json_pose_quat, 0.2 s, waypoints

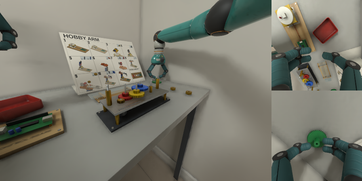R 664 -406 809, -1 -1 -100, 29 96 -1, 27, tips 0 -23 130, 12 21 130, -12 21 131. L 507 160 953, 0 0 -100, 100 -9 0, 26, tips 0 22 129, 12 -21 131, -12 -21 131. Base. Camera 179 -38 936, 86 -38 -34, -40 -91 0
{"right": {"position": [0.664, -0.406, 0.809], "rotation": [0.002, -0.149, -0.989, 0.006], "gripper": 0.027, "thumb": [0.000, -0.023, 0.130], "index": [0.012, 0.021, 0.130], "middle": [-0.012, 0.021, 0.131]}, "left": {"position": [0.507, 0.160, 0.953], "rotation": [0.000, 0.738, 0.675, -0.001], "gripper": 0.026, "thumb": [0.000, 0.022, 0.129], "index": [0.012, -0.021, 0.131], "middle": [-0.012, -0.021, 0.131]}, "base": [0.000, 0.000, 0.000]}

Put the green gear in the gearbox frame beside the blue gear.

{"right": {"position": [0.664, -0.406, 0.796], "rotation": [0.001, -0.149, -0.989, 0.006], "thumb": [0.000, -0.022, 0.130], "middle": [-0.012, 0.022, 0.130]}, "left": {"position": [0.507, 0.159, 0.953], "thumb": [0.000, 0.022, 0.130]}}
